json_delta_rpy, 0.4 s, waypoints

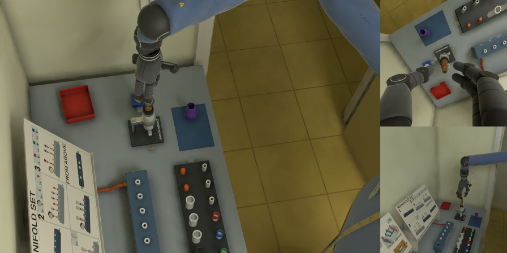R 849 -104 1062, -1 0 -100, -16 99 0, 41, tips 0 -33 177, 15 31 178, -15 31 178. Base. Camera 364 720 2558, 19 -45 -87, -88 -47 5

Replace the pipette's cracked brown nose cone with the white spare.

{"arm": {"position": {"x": 4.6, "y": 6.2, "z": -54.4}, "rotation": {"roll": 0.2, "pitch": -0.5, "yaw": -39.0}, "thumb": {"thumb_x": 0.0, "thumb_y": 0.0, "thumb_z": 0.1}, "index": {"index_x": 0.0, "index_y": 0.0, "index_z": -0.1}, "middle": {"middle_x": 0.0, "middle_y": 0.6, "middle_z": 0.0}}}
